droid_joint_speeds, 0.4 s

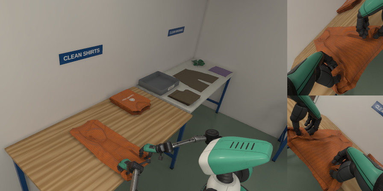R joints 82 49 -85 109 29 -48 61, 603 -87 826, 28 11 -95, 90 32 30, 17, tips 15 30 124, 21 64 125, 4 60 126, -13 59 122, -27 66 110. L joints 80 43 -78 101 42 -57 49, 611 86 825, 12 -4 -99, -94 30 -13, 20, tips 15 -28 124, 21 -62 126, 4 -64 125, -12 -61 122, -27 -62 109. Torso joints 180. Base. Camera 48 806 1964, 49 -70 -51, -77 -62 11

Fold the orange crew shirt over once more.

[-0.02, 0.03, 0.00, 0.04, -0.02, 0.00, 0.01, 0.97, 0.001, 0.015, 0.000, 0.000, -0.015, 0.000, 0.000, -0.016, 0.000, 0.000, -0.019, -0.002, 0.000, -0.019, 0.000, -0.03, 0.05, 0.00, 0.08, -0.07, 0.00, 0.05, 0.94, 0.000, -0.012, 0.000, 0.000, 0.016, 0.000, 0.000, 0.013, 0.000, 0.000, 0.020, 0.000, -0.002, 0.016, 0.000, 0.000, 0.000, 0.000, 0.000]
